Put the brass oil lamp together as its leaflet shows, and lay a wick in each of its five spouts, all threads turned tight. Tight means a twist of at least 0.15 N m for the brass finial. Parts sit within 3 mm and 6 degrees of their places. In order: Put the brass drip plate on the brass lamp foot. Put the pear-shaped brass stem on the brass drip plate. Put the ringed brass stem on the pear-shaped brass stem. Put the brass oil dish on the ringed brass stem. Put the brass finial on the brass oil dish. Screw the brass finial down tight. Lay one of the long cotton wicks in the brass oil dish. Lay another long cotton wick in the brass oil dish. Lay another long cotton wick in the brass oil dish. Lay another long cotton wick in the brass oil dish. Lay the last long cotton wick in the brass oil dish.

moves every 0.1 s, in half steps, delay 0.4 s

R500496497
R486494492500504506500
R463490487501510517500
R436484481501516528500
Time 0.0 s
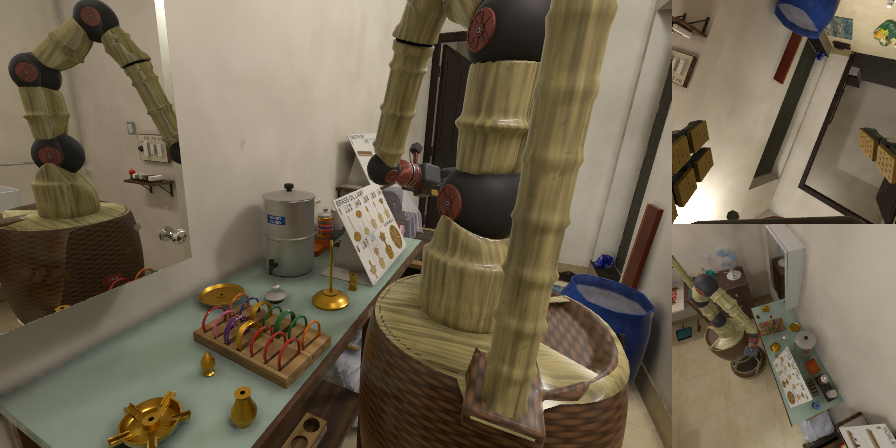C517 R587540492584525549446541573132e543430413

R414480475500522538500
R399482474500524544500
R393484474500524547500
R392486476500524547500
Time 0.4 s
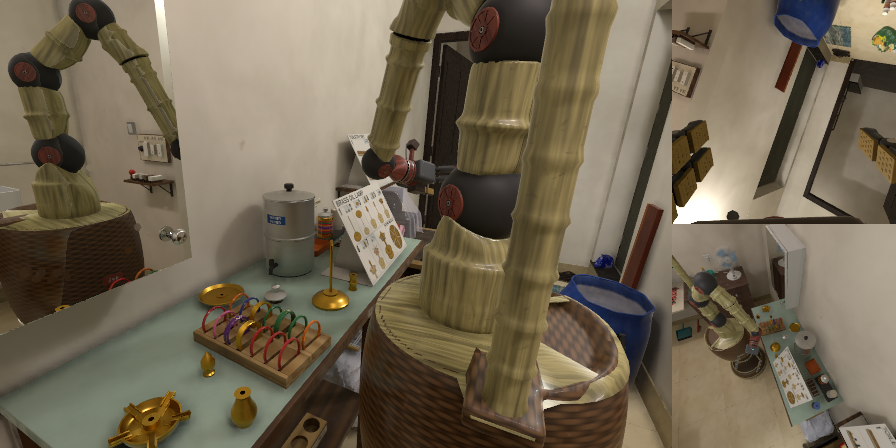C517 R579539490584533543446535577132e542427408

R392488476502522545500
R389492478500520544500
R389494478500520544500
R389496478501520542500
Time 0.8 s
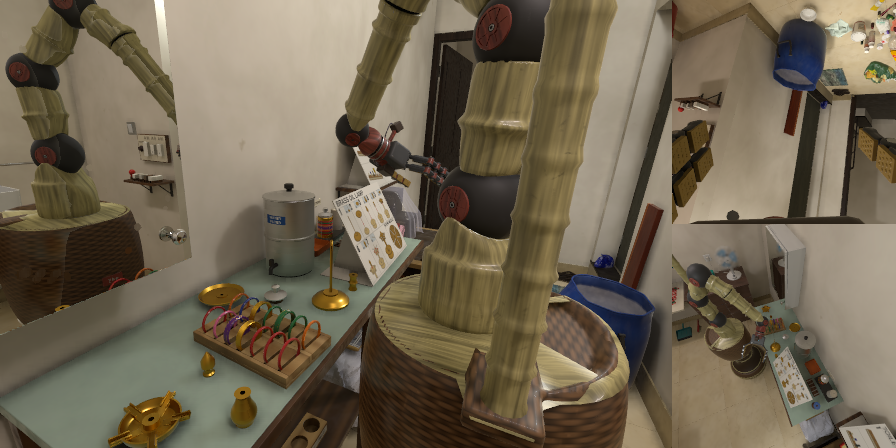C517 R558536485576558530452518586132e542421400

R389500481501520542500
R389502481500520541500
R388504483500518541500
R388506483501518540500
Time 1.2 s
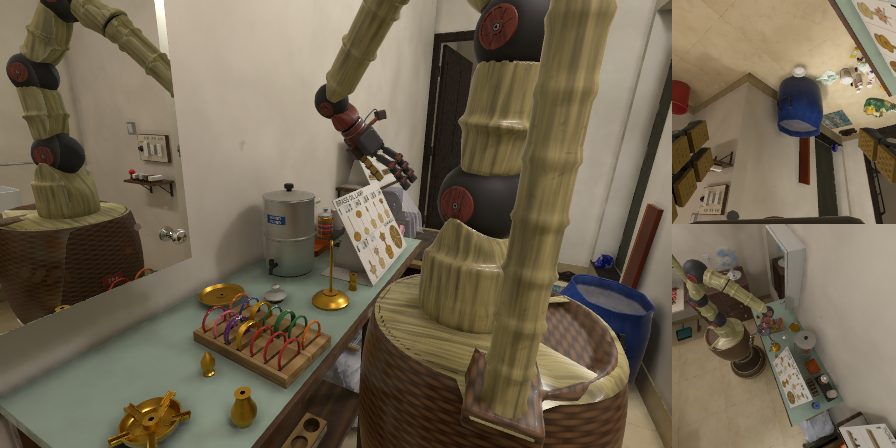C517 R532535480558579521463502593132e541419396

R389508484501518540500
R389512484501518540500
R388512486501518540500
R389514484501518540500
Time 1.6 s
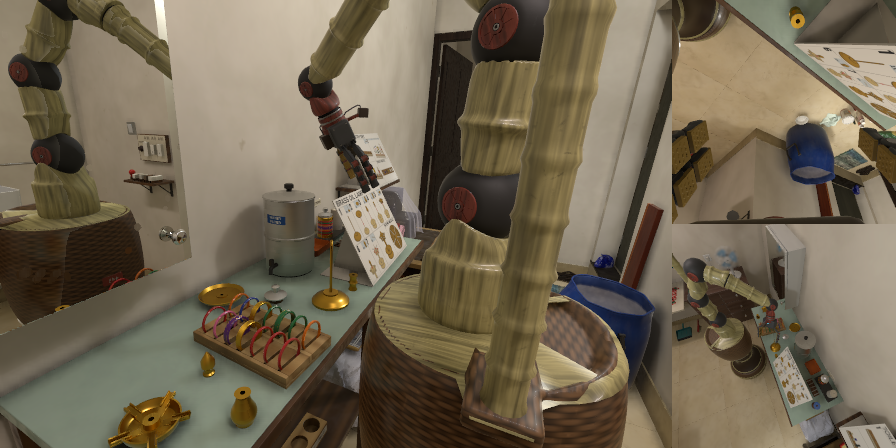C517 R508537477537592516477492597132e539419396

R388516486500518538500
R389518484500518538500
R391520485500518538500
R392522487500518538500
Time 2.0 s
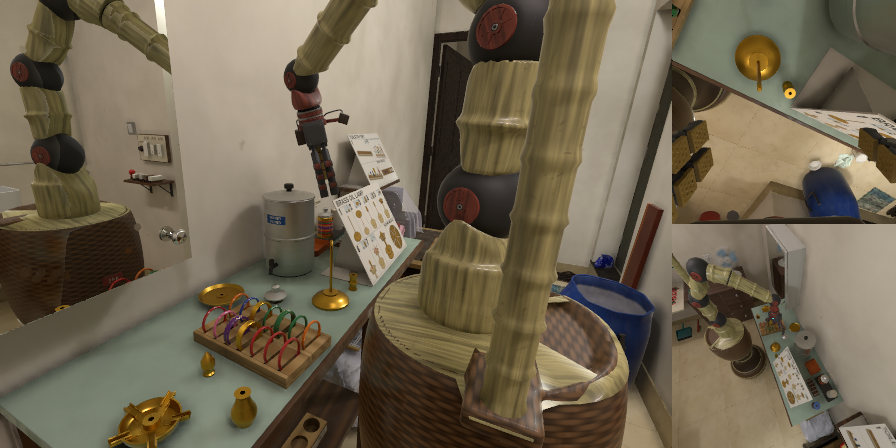C517 R488539474517597514491487599132e537419396

R392524487500518538500
R392526487500520538500
R392526487499520540500
R395526487498520537500
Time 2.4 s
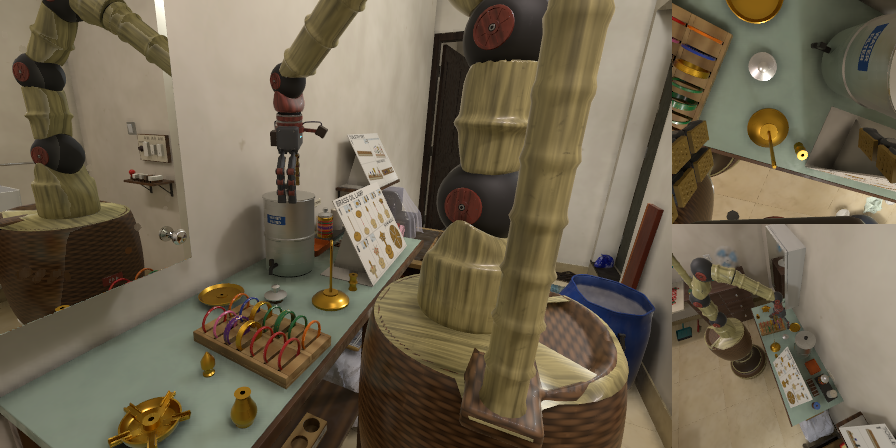C517 R465544472495599514508487599132e532421398

R402524488497518535500
R415522489498516531500
R429518491498514526500
R449512493498512520500
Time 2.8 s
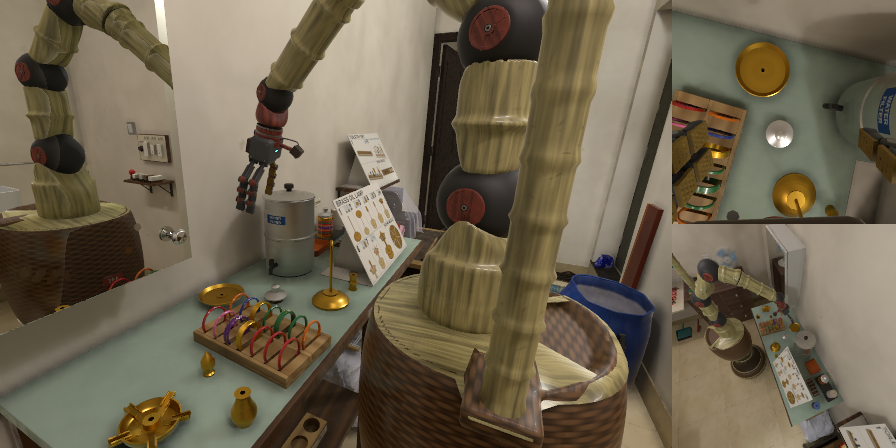C517 R440551469470594516527492596132e526424401

R466508496498508514500
R483502498499504510500
hold
hold
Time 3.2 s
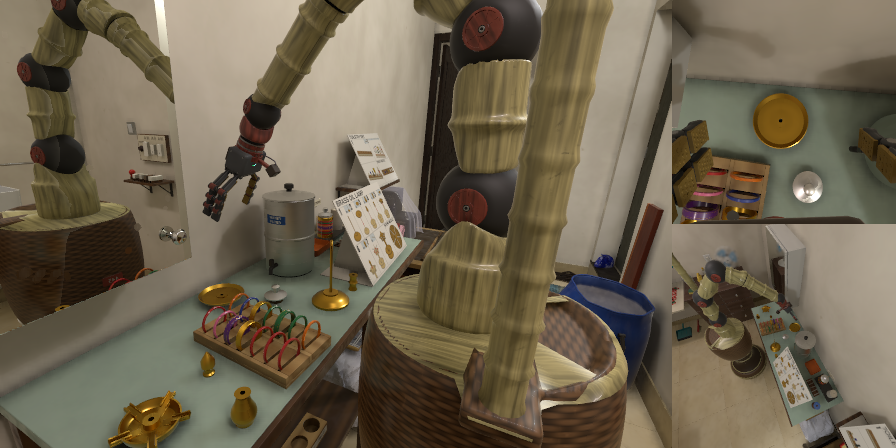C517 R427555467459589518537498593132e521428403

hold
hold
hold
hold
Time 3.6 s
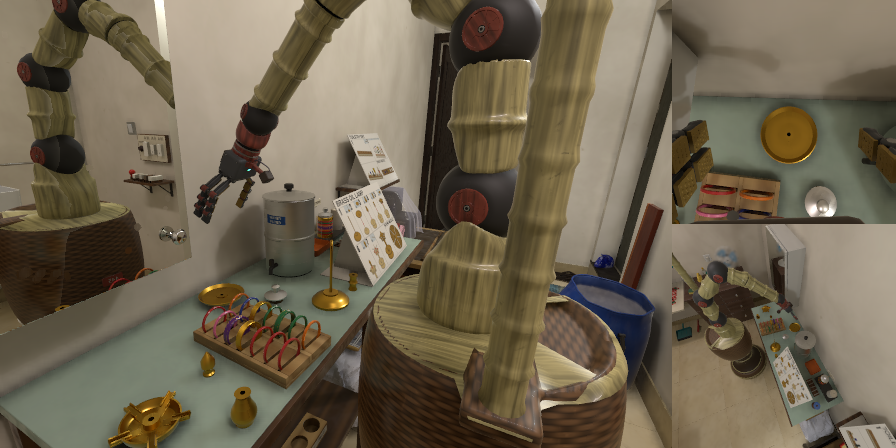C517 R424555467456588518539500592132e520429403

R503496500
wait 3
R501500499
R501508499e494514503
R503520500e494528503
R504532498e497540503
R503540500e494546503
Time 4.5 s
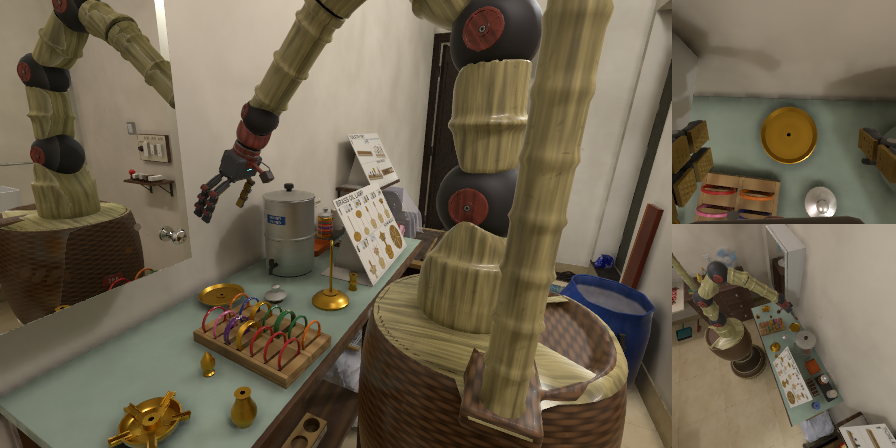C517 R424555467455588518538500592132e520429403

R501550499e490552507
R503554500e490552507
R503548500e493550504
R503544500e494548503
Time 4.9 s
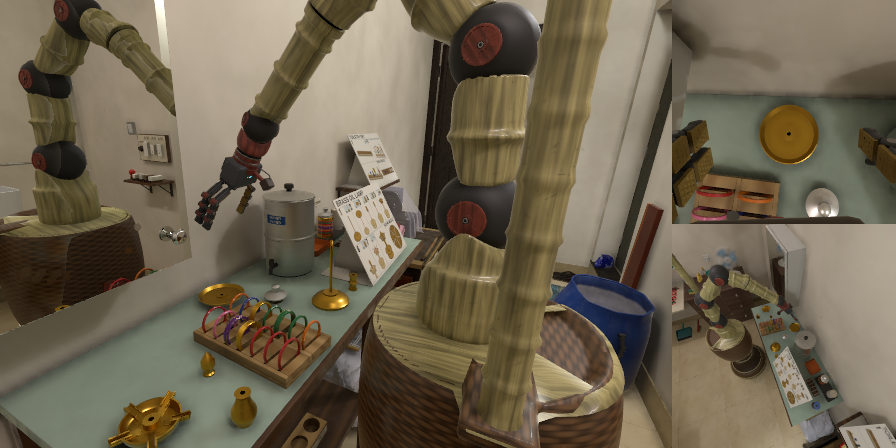C517 R424564467456588518538500592132e520436403

R501540499e494548503
R501542499e493548504
R503538500e494546503
R503540500e494546503
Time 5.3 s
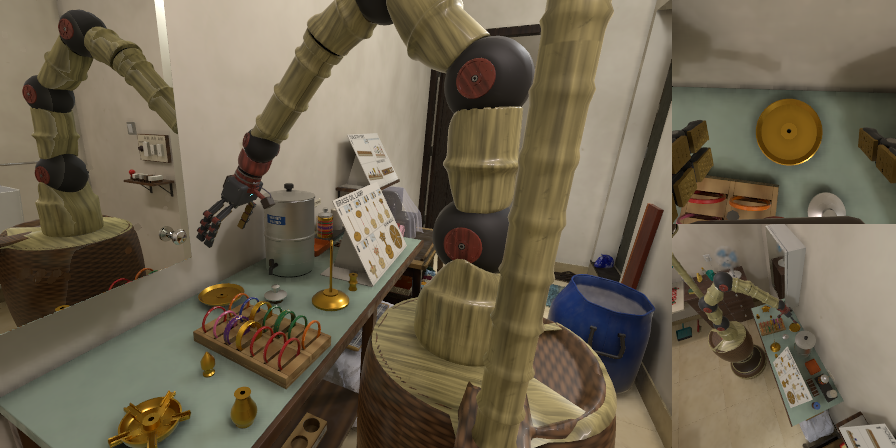C517 R424573467455588518538500592132e519446404

R503540500e494546503
R501542499e493546504
R500538500e494544503
R503536500e494544503
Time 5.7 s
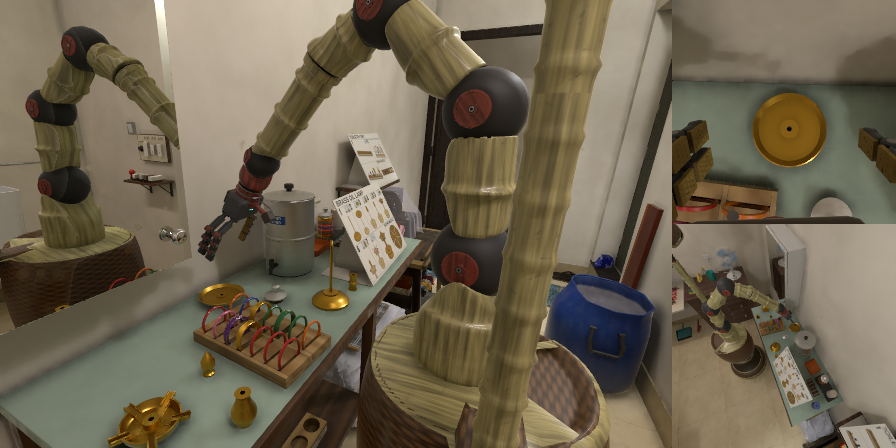C517 R425584467455588518538500592132e520455404

R503538500e496544504
R503536500e494544503
R501538499e494544503
R501536499e494544503
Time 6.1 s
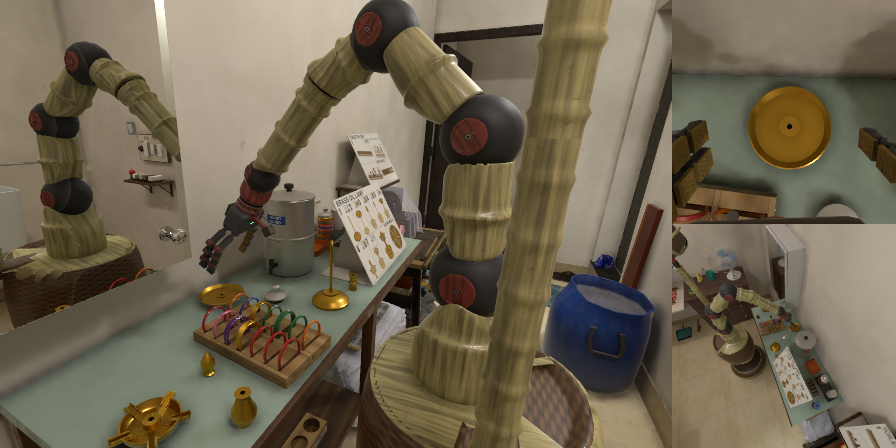C517 R424591467456588518538500592132e519464404

R503532500e497542503
R501520501e500534500
hold
hold
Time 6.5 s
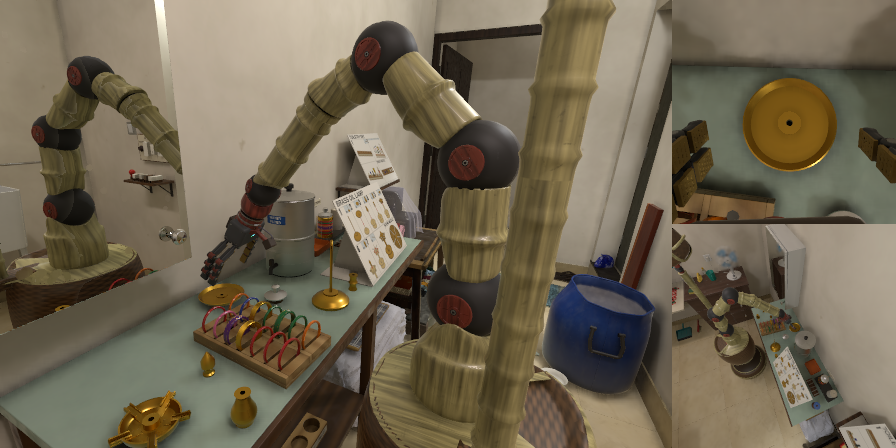C517 R424600467455588518538500592132e519472404

hold
hold
hold
R495516506
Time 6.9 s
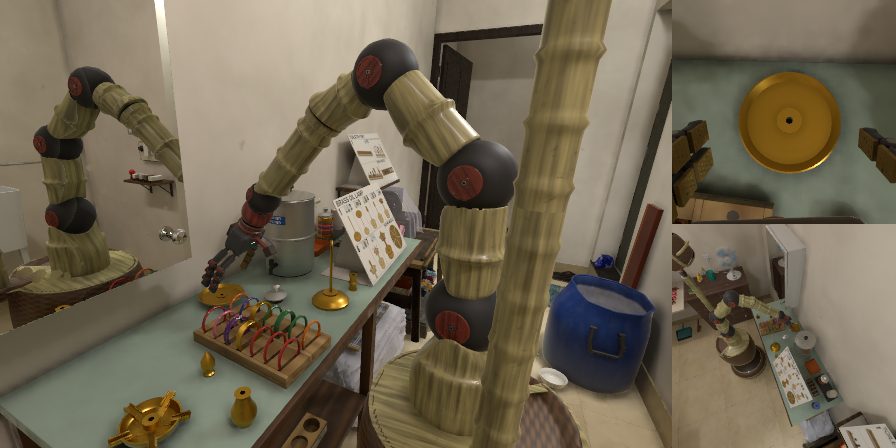C517 R424602467455588519538500592132e520476403

R488532513
R481546518
R478546518501500501500
R479544513
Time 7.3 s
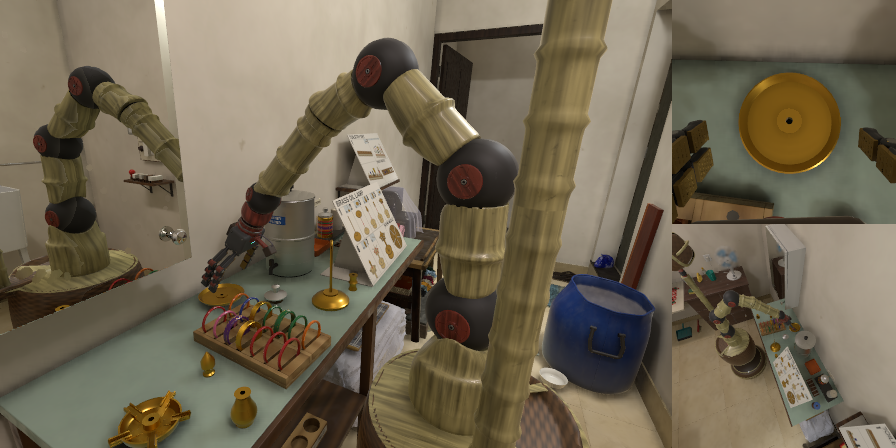C517 R424603468455588519538500592132e519477404

R481540509
R483530506
R489520503
R496508502
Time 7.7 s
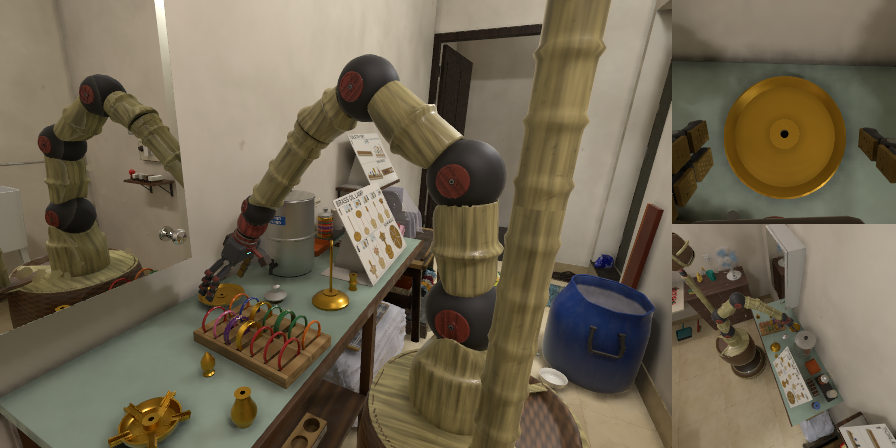C517 R419614471456588518538500592132e512483410

R500502500
hold
hold
R501496499500500500485
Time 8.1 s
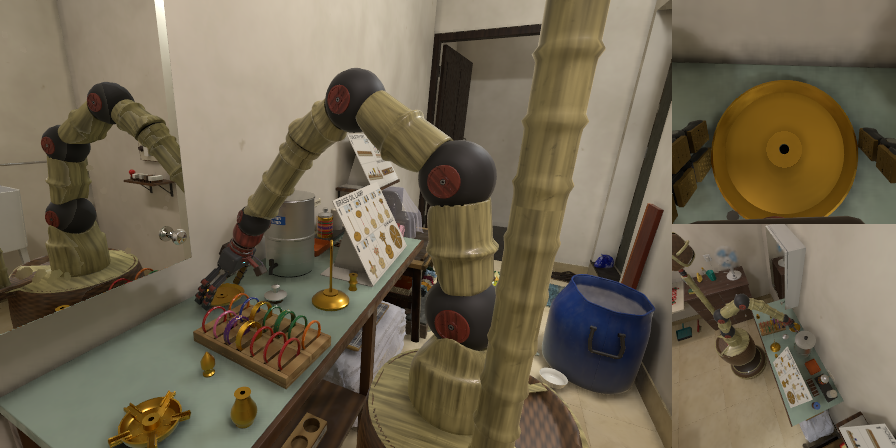C517 R417619472455588519538500592132e509487412

hold
hold
hold
hold
hold
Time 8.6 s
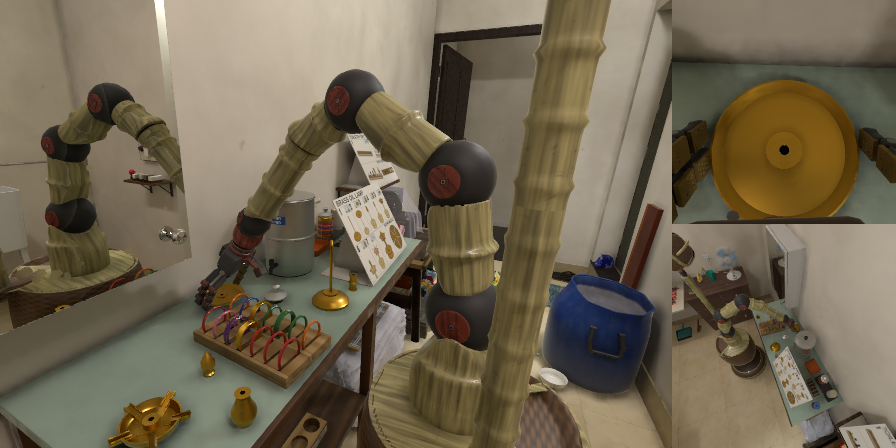C517 R416619472455588519538500592132e508487412

hold
hold
hold
R501500501500500500492
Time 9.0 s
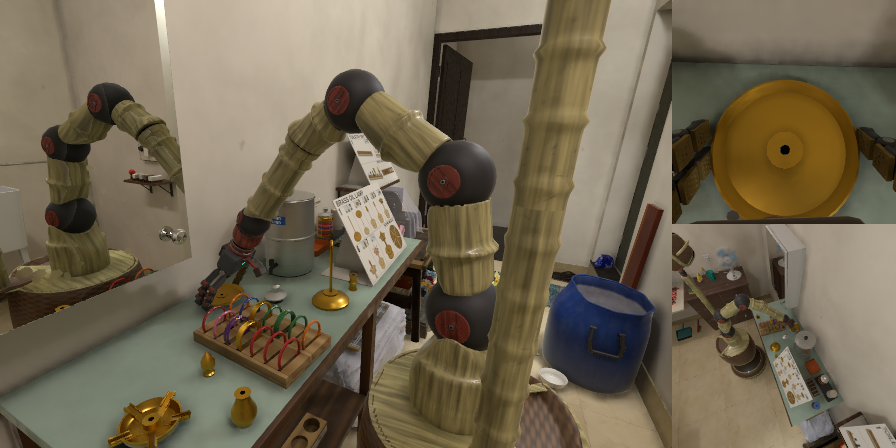C517 R416619472455588519538500592125e509487412

hold
hold
hold
hold
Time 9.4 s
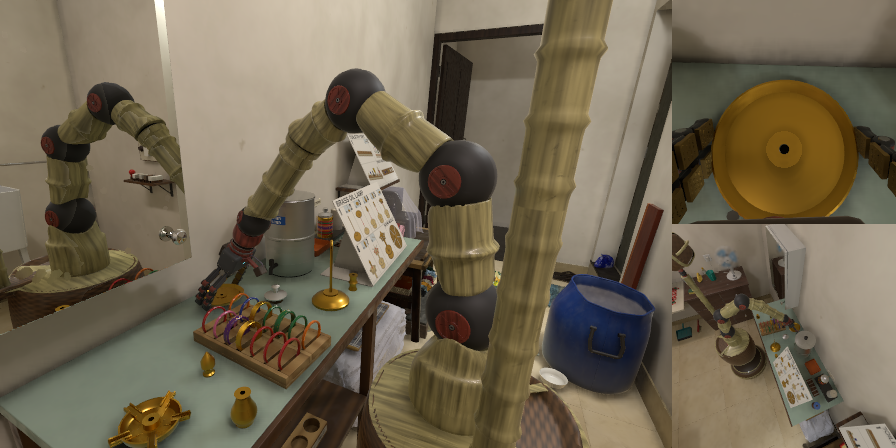C517 R416619472455588518538500592124e509487412

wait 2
R503474500
R504446498
R514414497501504501500
R531402490500508500500
R549398486500520500500
R564404481500530500500
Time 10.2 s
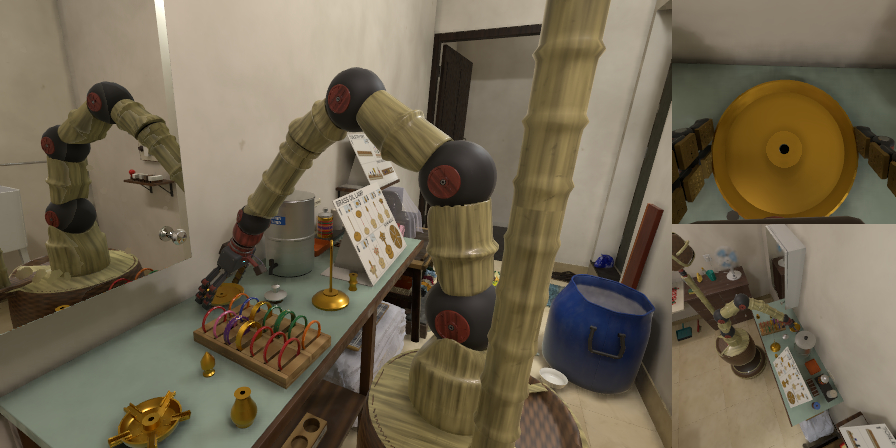C517 R416614472455587519538500592124e510484410

R573412478500534500500
R578414477499536499500
R581416477500536497500
R581416477500536497500
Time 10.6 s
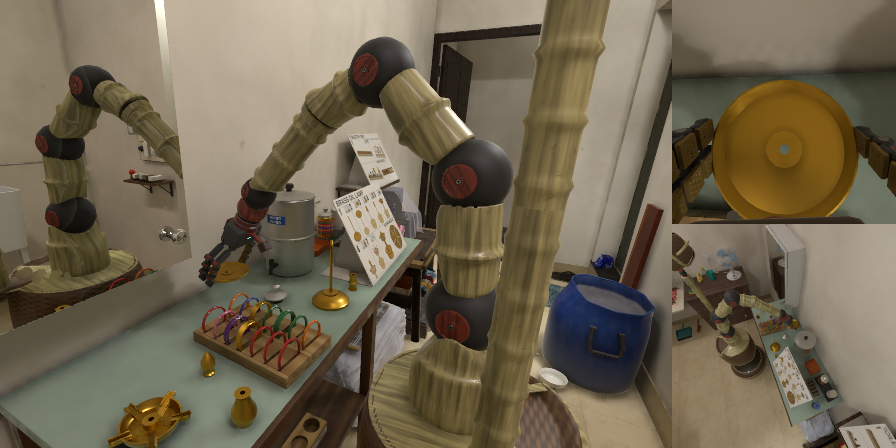C517 R425595469457587525550500587124e523473400

R584420477499536499500
R590424477499536499500
R598438477500536497500
R604450479500536497500
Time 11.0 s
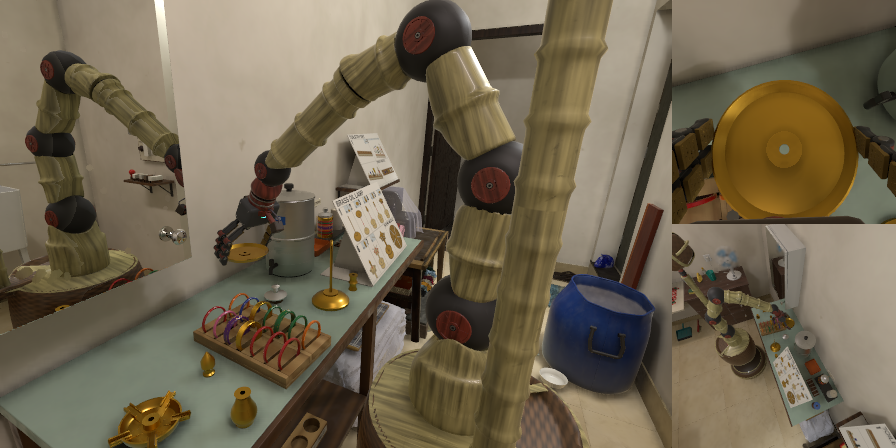C517 R441579464465587534570500572124e539465387

R610468482499536499500
R615480485499536499500
R617492486500536497500
R613494490500536497500
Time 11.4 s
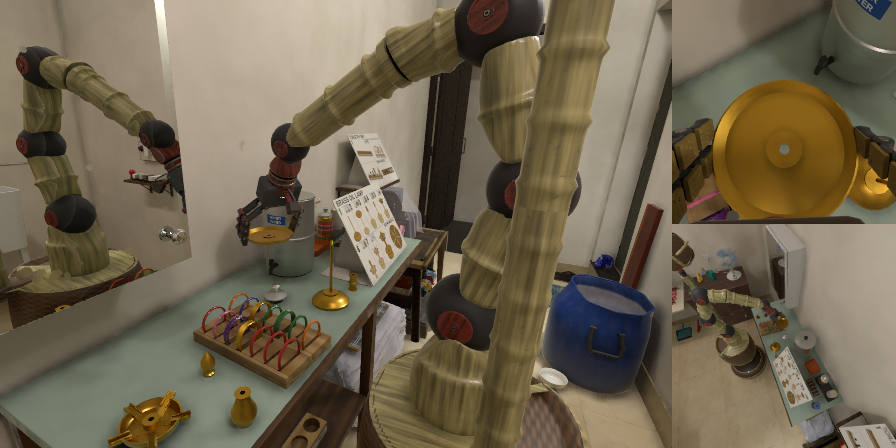C517 R461566460475587542586500552124e556463375

R591496508500534500500
R566498526500530500500
R543502530500520497500
R531504523500510497500
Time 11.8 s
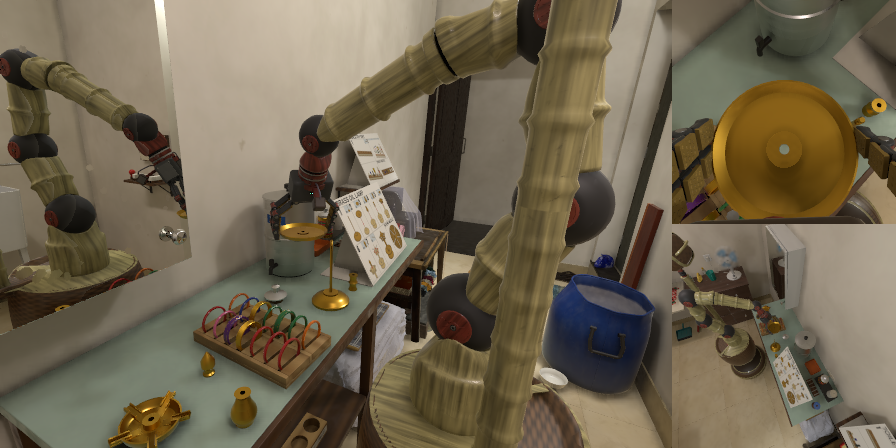C517 R484564457486587547596500529124e570465364

R529502510
R530500500500502500500
R521498498
hold
